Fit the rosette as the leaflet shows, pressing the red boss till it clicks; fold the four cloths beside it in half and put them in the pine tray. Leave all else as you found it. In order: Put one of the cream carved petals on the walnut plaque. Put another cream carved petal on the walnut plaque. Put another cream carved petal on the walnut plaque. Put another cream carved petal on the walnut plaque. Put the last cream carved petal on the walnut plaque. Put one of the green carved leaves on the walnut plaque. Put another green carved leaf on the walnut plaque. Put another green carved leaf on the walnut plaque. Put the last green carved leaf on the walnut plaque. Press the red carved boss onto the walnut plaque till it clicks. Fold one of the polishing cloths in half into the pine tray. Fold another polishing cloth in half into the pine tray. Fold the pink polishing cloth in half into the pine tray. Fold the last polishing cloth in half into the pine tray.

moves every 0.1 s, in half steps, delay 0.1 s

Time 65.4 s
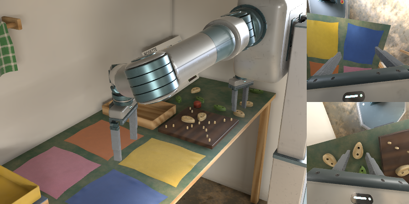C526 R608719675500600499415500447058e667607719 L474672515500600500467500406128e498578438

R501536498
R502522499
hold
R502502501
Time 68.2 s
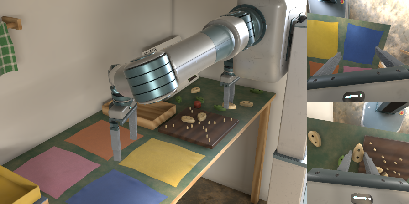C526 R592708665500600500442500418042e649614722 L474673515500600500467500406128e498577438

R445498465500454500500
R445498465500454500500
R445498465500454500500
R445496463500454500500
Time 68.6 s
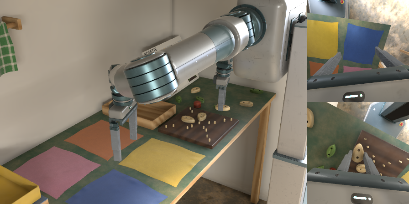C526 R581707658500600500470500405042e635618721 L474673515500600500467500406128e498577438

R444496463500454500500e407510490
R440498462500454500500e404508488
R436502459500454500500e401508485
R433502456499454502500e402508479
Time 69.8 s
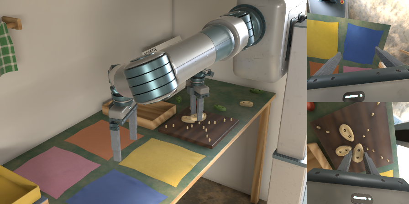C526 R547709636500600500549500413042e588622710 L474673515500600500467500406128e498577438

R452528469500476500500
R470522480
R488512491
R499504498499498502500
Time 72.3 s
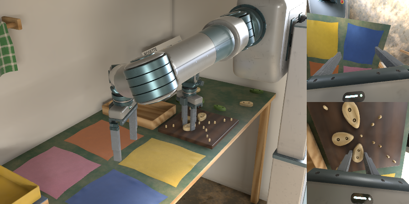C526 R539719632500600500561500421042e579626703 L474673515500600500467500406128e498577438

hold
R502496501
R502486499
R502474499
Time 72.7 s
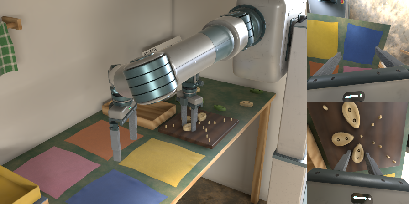C526 R539719632500600500561499421054e579626703 L474673515500600500467500406128e498577438

R502454501
R502440501
R501450502
hold
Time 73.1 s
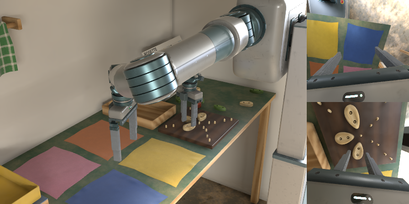C526 R539713632500600500561500421054e578623704 L474673515500600500467500406128e498577438

R504490501
hold
hold
R502498501
R503498511
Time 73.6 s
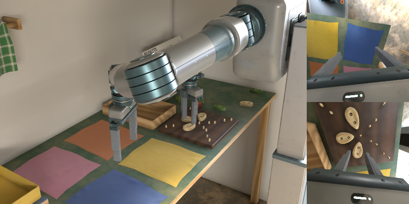C526 R539710632500600500561500421054e578621705 L474673515500600500467500406128e498577438

R507498531
R513498561500498500500
R520498590e555462549
R525496612500496500503
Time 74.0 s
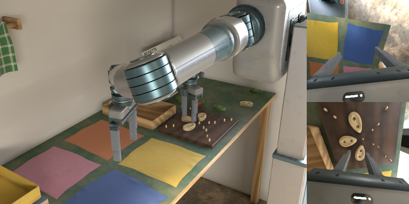C526 R540709638500600500561500421054e581620707 L474673515500600500467500406128e498577438

R525496620
R526496622500496500500
R526496622500496500500
R526496622502496501500
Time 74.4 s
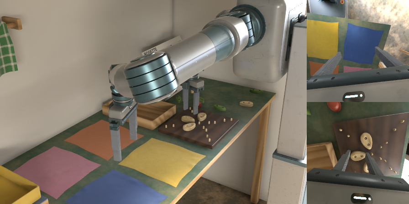C526 R544709658501600499563499422057e594612717 L474673515500600500467500406128e498577438

R526496624502496501500e575454536
R526498622502496501503
R524498624
R526502622500496500500
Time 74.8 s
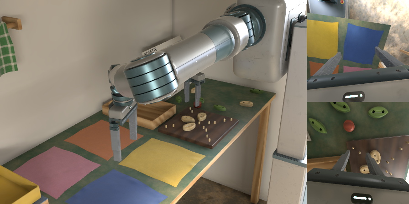C526 R548709679500600500565500424060e608605724 L474673515500600500467500406128e499577438

R526502624
R526504624
R526504622500498500500
R524504622500496500500e539478508
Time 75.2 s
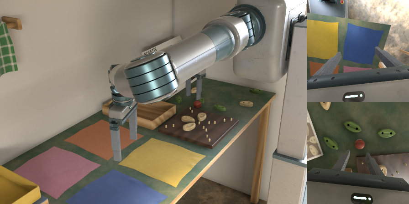C526 R552709700500600500566499425060e619600727 L474673515500600500467500406128e499577438

R524502622e533480507
R524502624502496501500e528484505
R524504622e526490503
R526504622502498501500e520494501
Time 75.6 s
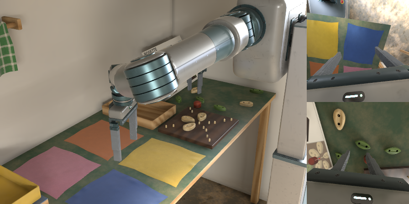C526 R555710718501600499568499426060e626597728 L474673515500600500467500406128e499577438

R524504622502498501500e508500500
R525508620502496501500e504502499
R524514616
R521524601
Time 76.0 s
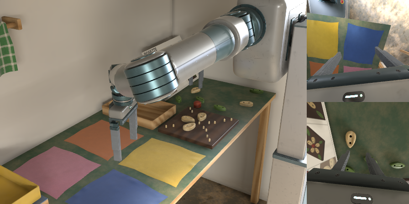C526 R559711739501600500569499428060e628596728 L474673515500600500467500406128e499577438

R515534576502498501500
R510540548
R507544522
R502542507
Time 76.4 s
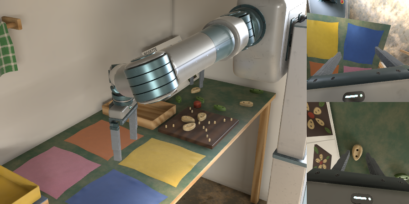C526 R562718754500600500570499429060e626600728 L474673515500600500467500406128e499577438

R502540501
R501530498
hold
hold
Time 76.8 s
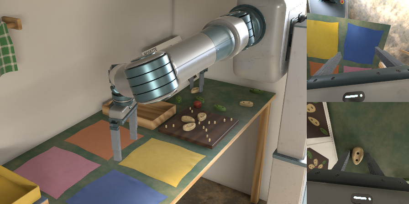C526 R562724754501600500570500429060e624605726 L474673515500600500467500406128e499577438

hold
hold
R502498501500500500460
R500498500500500500460
R500498500500500500460
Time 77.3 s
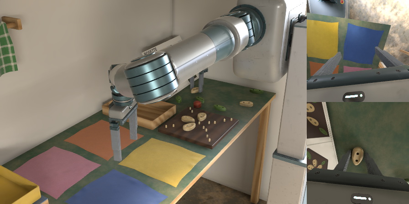C526 R562725755500600500570500429043e623605726 L474673515500600500467500406128e499577438

R501498498500500500490
R502498499499500502490
R502498499499500502490
hold
R502498499500500500500
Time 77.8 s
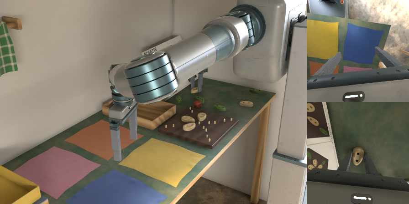C526 R562725754500600500570500429042e624605726 L474673515500600500467500406128e499577438

hold
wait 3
R500478500
R502458494500502500500e508472508
R503432474500506500500
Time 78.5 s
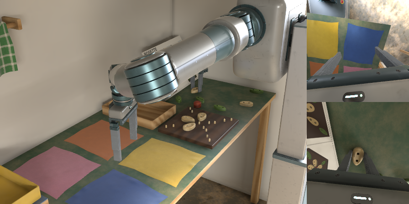C526 R562724754500600500570500429042e624605726 L474673515500600500467500406128e499577438

R506422444500512500500
R507426417498518499500
R509440401498522499500
R510462391498524499500
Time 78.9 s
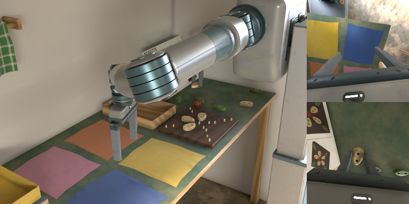C526 R562714749500600501567501426042e630597728 L474673515500600500467500406128e499577438

R509480385498524499500
R509492378498524499500e508496500
R511496377498524499500e500500500
R511496377498526499500
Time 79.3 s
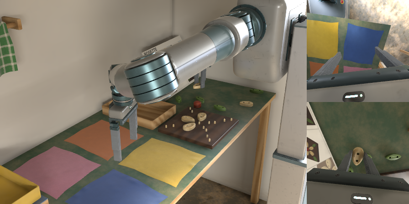C526 R563708728500600500555500416042e635594729 L474673515500600500467500406128e498577438

R511498377498526499500
R509496376498526499500
R509498376500526500500
R511500377500524500500
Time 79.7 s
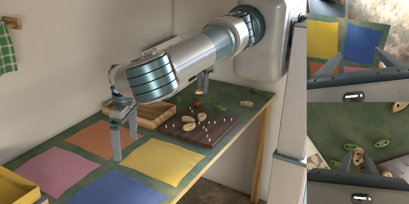C526 R565707708500600500541500409042e635596729 L474673515500600500467500406128e498577438

R511502377500522500500
R511502377498522501500
R511502379498522501500e455538488
R509502378498522501500
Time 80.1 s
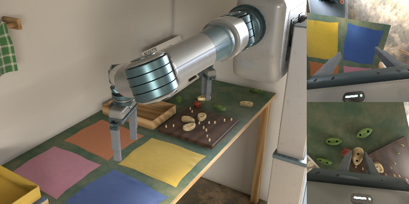C526 R567707689500600501530501405042e630601727 L474673515500600500467500406128e498577438

R509504378500522500500
R511504377500522500500
R511506379500522500500
R510510381498522499500
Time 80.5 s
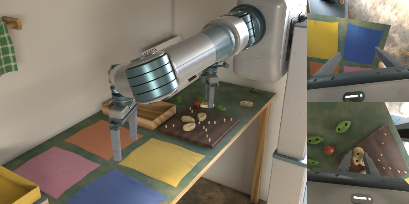C526 R568708669500600500517500402042e622610724 L474673515500600500467500406128e498577438

R511518387498520499500
R510526405498516499500
R507530432e461554465
R506522460499506502500e478530480
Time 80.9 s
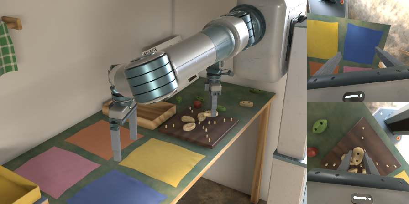C526 R569710649501600500505500400042e612623718 L474673515500600500467500406128e498577438

Re488512491
hold
R502500501
hold
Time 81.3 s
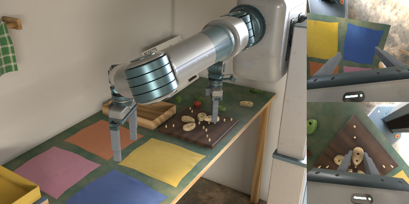C526 R570714642500600500501500400042e609627715 L474673515500600500467500406128e498577438

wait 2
R504500501
R504502501501500498500
R506506502
R504508501
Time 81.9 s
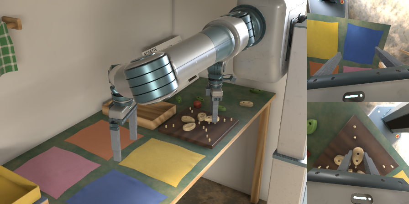C526 R570714642500600500501500400042e609627715 L474673515500600500467500406128e498577438

R502510501
R502510501
R502512501
R502512501
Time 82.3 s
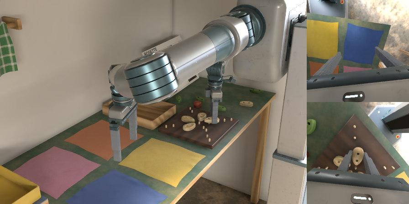C526 R570716642501600500501500400042e609628715 L474673515500600500467500406128e498577438

R502514501
R502514501
R502514501
R502512499
